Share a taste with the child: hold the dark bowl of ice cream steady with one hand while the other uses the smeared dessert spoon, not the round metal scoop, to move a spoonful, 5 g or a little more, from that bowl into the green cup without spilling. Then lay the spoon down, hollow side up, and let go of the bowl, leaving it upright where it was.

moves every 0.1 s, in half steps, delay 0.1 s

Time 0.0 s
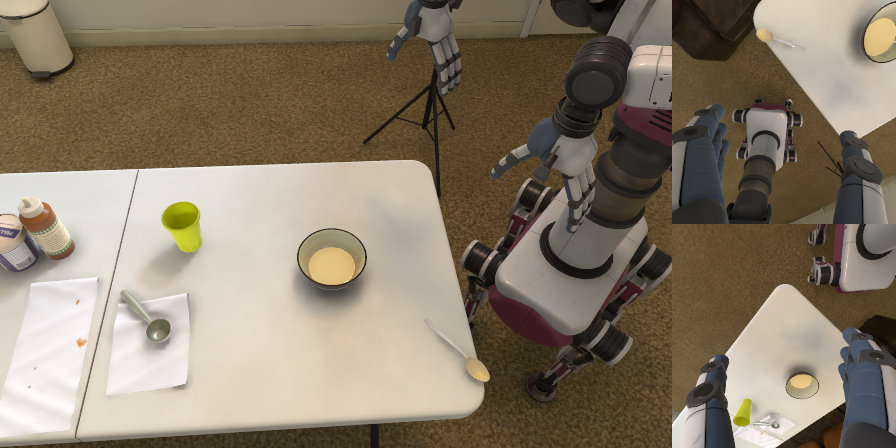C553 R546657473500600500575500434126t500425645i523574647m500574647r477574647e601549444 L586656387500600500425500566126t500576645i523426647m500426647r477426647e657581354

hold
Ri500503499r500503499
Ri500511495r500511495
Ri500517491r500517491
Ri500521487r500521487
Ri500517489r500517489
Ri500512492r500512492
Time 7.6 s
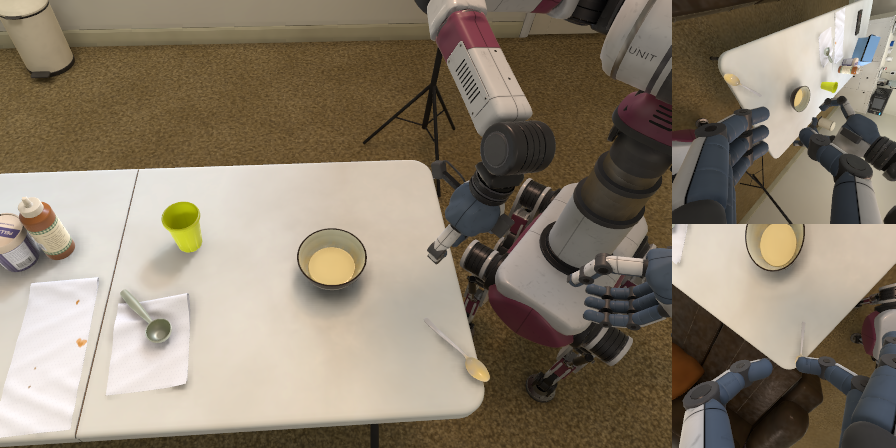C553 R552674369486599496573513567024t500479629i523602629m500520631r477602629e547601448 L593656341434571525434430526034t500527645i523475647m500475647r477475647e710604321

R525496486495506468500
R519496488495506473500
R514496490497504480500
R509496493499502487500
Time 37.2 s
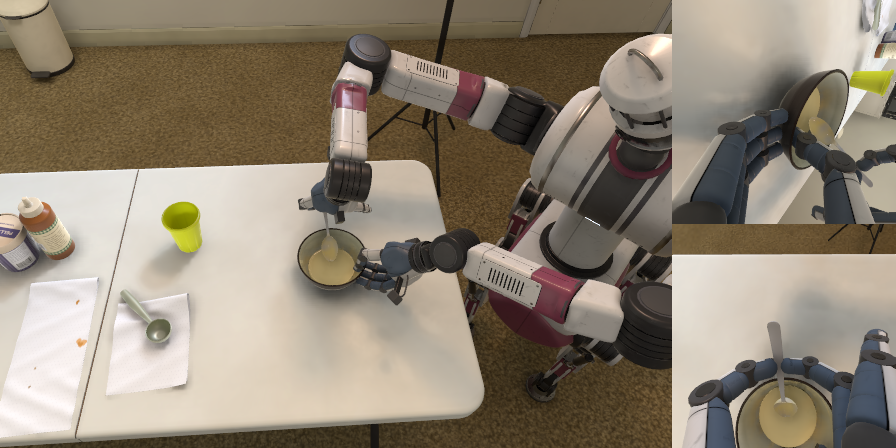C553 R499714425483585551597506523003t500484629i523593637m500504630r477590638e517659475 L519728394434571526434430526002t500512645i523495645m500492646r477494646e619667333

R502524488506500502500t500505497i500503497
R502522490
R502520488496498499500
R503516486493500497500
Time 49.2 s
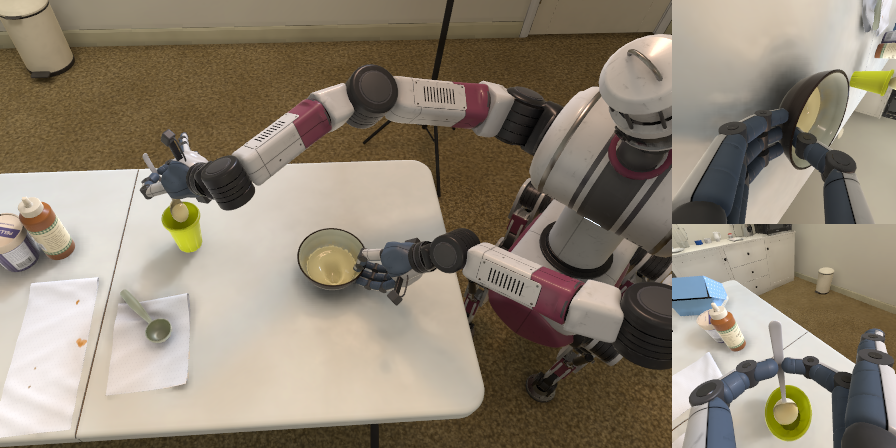C553 R414690425426544551556499583003t500485628i523591638m500505631r477590638e517657447 L519728394435571526434430526002t500512645i523496645m500492646r477494646e619667333

R500570506498500495500
R499564504495500492500
R497560503495500492500
R497550501497500492500
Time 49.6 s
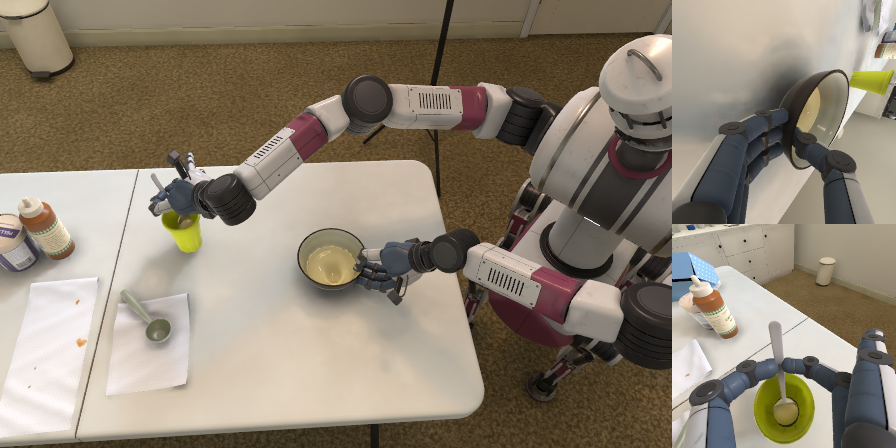C553 R414705426429549550556498583003t500485628i523591638m500505631r477590638e516663447 L519728394435571526434430526002t500512645i523496645m500492646r477494646e619667333

R498540499
R503528499500500500500
R507522498502500505500
R516510491508500514500
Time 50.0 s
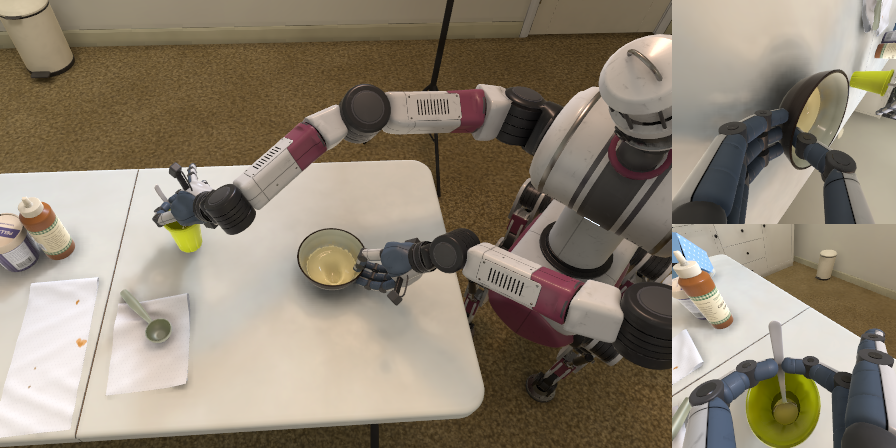C553 R414712425429549550556498583003t500485628i523591638m500505631r477590638e516666446 L519728394435571526434430526002t500512645i523496645m500492646r477494646e619667333

R525500484514500525500
R533496480518500531500
R534498479518500531500
R534502479518500531500 Lm500512494r500505498
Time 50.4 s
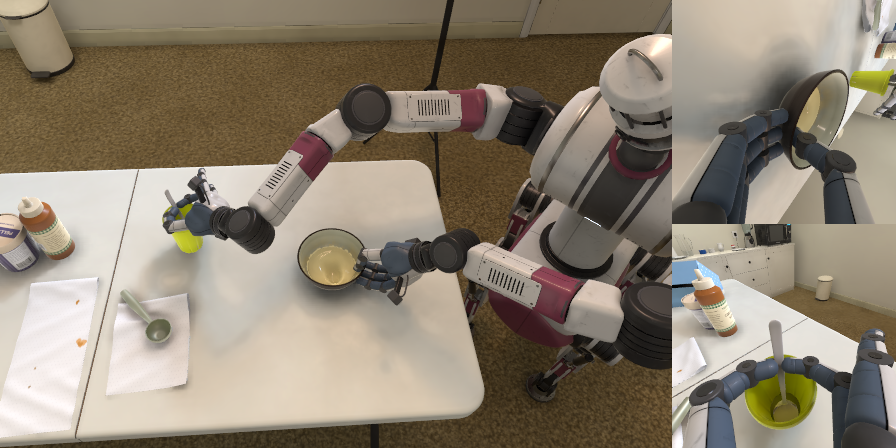C553 R420710422421528554556500583003t500485628i523591638m500505631r477590638e516665445 L519728394435571526434430526002t500512645i523496645m500492646r477494646e619667333

R534504479518500531500
R531506482517500528500
R525506486513502522500
R514504492508502512500
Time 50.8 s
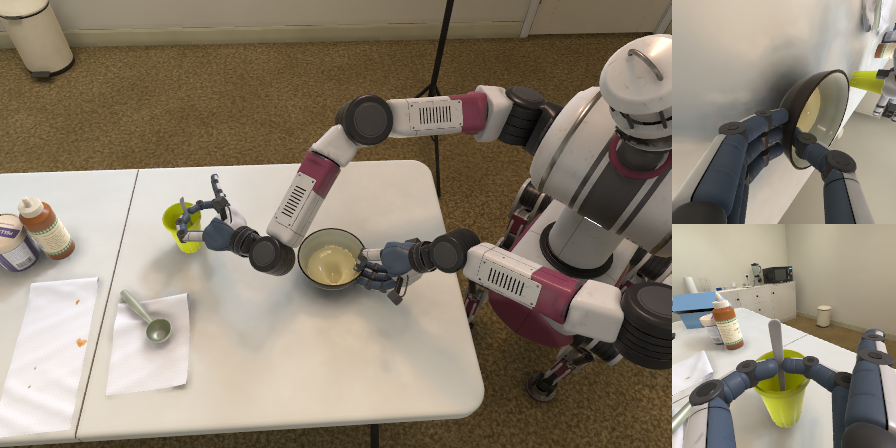C553 R426710418417506556556501583003t500485628i523591638m500505631r477590638e517668440 L519728394435571526434430526002t500512645i523496645m500492646r477494646e619667333

R503498497
R495490502
R490480505
R486472510
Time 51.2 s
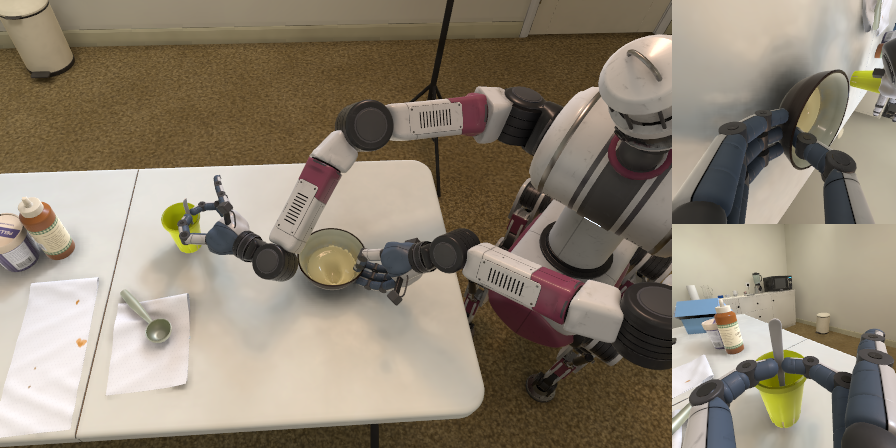C553 R426709418418504557557501582003t500485628i523591638m500505631r477590638e517667440 L519728394435571526434430526002t500512645i523496645m500492646r477494646e619667333

R485468511
R486462510
R486456508499500497500
R486446510495500492500
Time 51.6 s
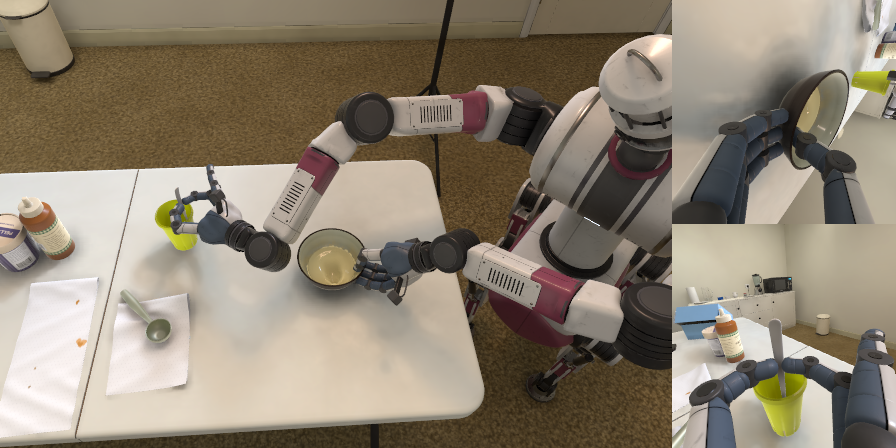C553 R423701420418505557557501582003t500485628i523591638m500505631r477590638e517664442 L519728394435571526434430526002t500512645i523496645m500492646r477494646e619667333

R483440511490500486500
R483446511489498483500
R486462510490500486500
R492480505495500492500m500493496
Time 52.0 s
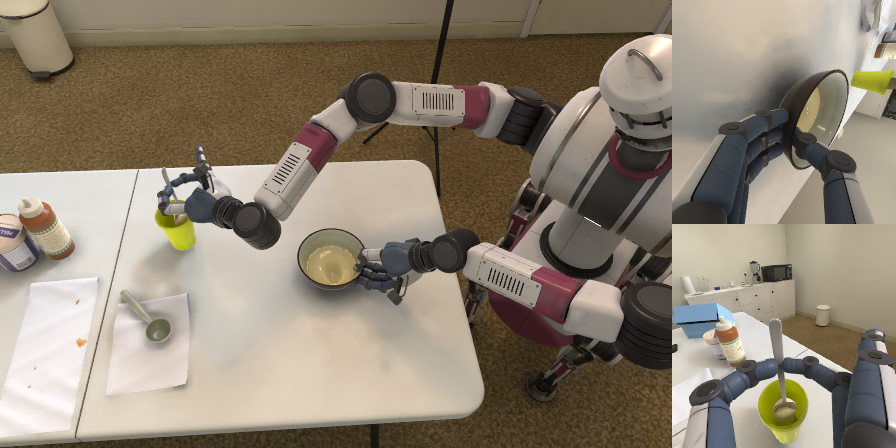C553 R419691422419517556557500582003t500485628i523591638m500505631r477590638e517657446 L519728394435571526434430526002t500512645i523496645m500492646r477494646e619667333

hold
hold
hold
hold
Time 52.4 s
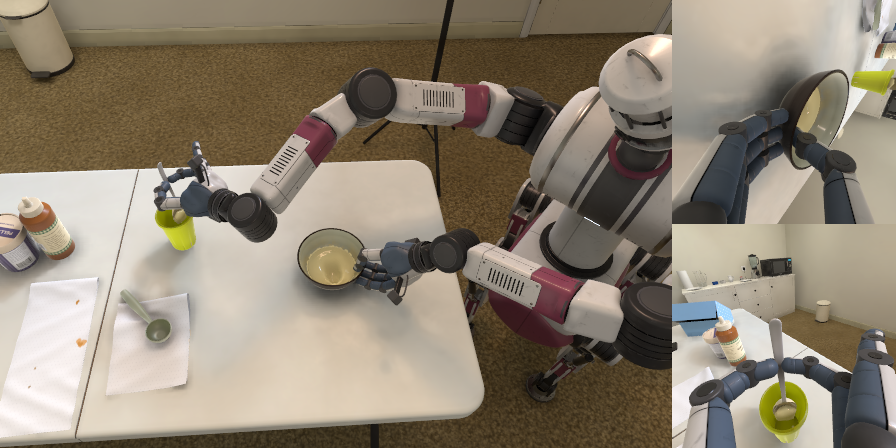C553 R419690422419519556557500582003t500485628i523591638m500505631r477590638e517657447 L519728394435571526434430526002t500512645i523496645m500492646r477494646e619667333

hold
hold
hold
hold
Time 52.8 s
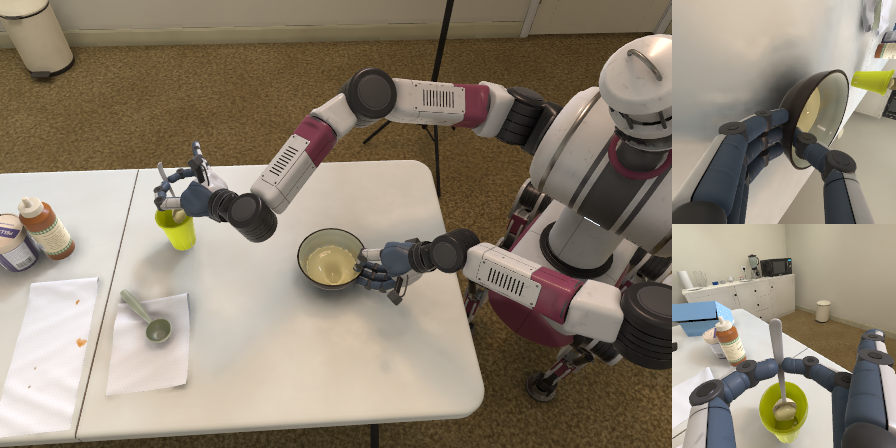C553 R419690422419519556557500582003t500485628i523591638m500505631r477590638e517657447 L519728394435571526434430526002t500512645i523496645m500492646r477494646e619667333

R497512501499502497500
R493526502498504495500
R488542504498508493500
R487554506497510490500
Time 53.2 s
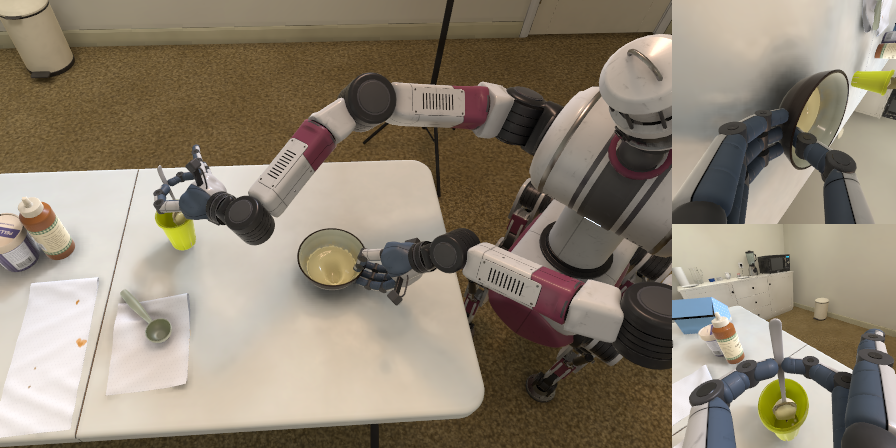C553 R417695423421522558559499581003t500485628i523591638m500505631r477590638e517660444 L519728394435571526434430526002t500512645i523496645m500492646r477494646e619667333

R487560506497510490500
R489556502498508493500
R496546499501506498500
R504536495503504503500
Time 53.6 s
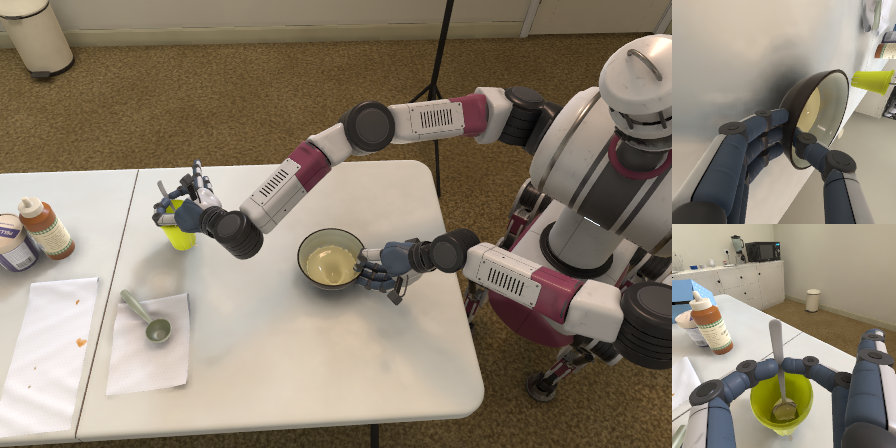C553 R415707424426526563564497577003t500485628i523591638m500505631r477590638e518670436 L519728394435571526434430526002t500512645i523496645m500492646r477494646e619667333

R514526492507500511500
R519520488509500516500
R527514487513500522500
R531510482516500525500
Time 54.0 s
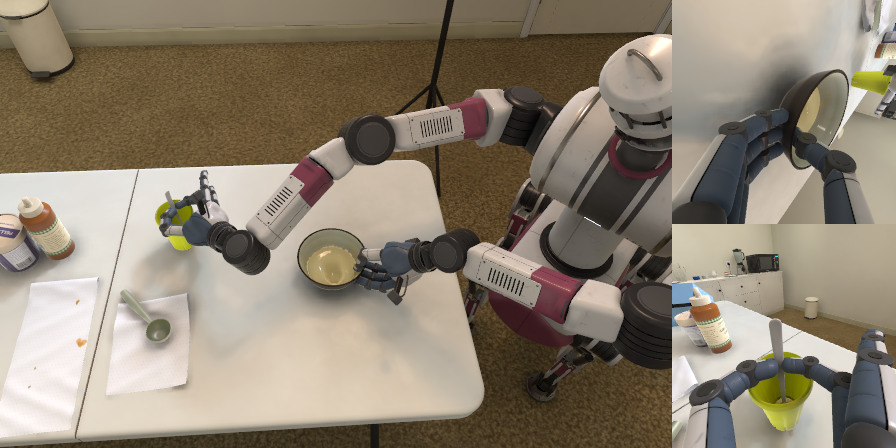C553 R419710422425514564565499576003t500485628i523591638m500505631r477590638e518673434 L519728394435571526434430526002t500512645i523496645m500492646r477494646e619667333

R523510485514500520500i500504497m500492494r500499501
R514508490508500512500i500503498m500491494r500498502
R505500498504500506500t500505498i500502498m500490493r500496503
R500494500i500501499r500495503
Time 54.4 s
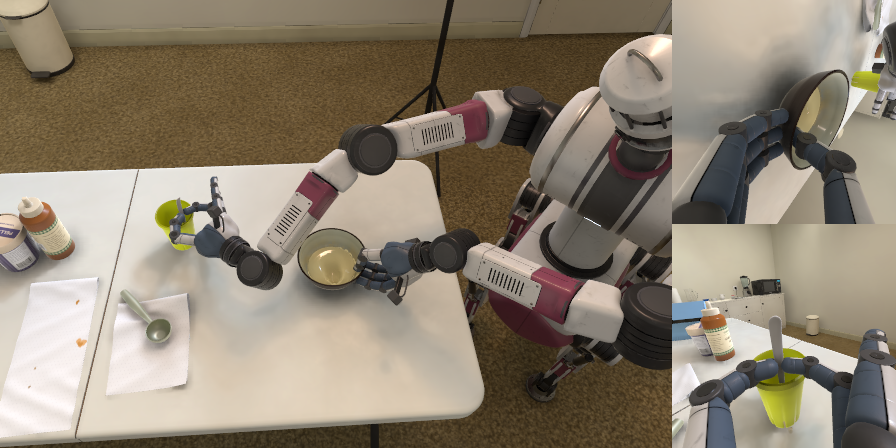C553 R423711419423501564564501577002t500485628i523593638m500505631r477589640e519676431 L519728394435571526434430526002t500512645i523496645m500492646r477494646e619667333

R494486504t500506497i500499501m500489492r500497502
R491476507i500494504m500488491r500497502
R486472510r500496502
R484468509i500496503r500497501
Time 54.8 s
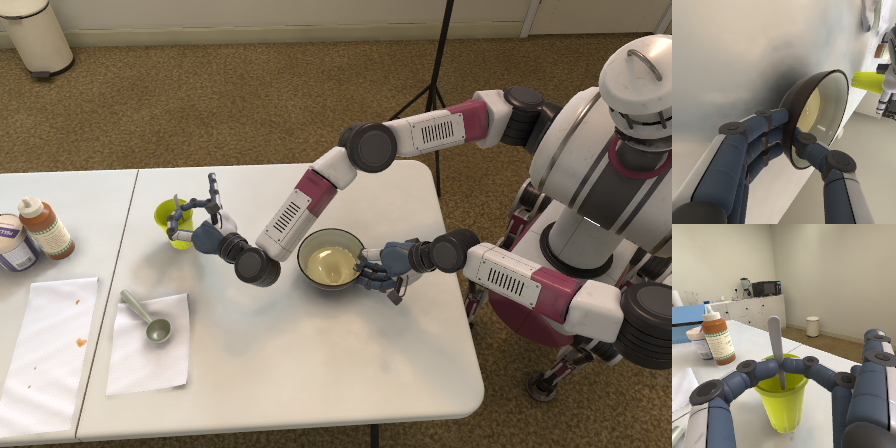C553 R421707420424501564565501576002t500485628i523588640m500505631r477585642e518674432 L519728394435571526434430526002t500512645i523496645m500492646r477494646e619667333

R486462510499500497500i500497502r500498501
R488452508497500497500i500498501r500497501
R486444510493500489500i500501499r500496502
R481442510489500483500i500500499
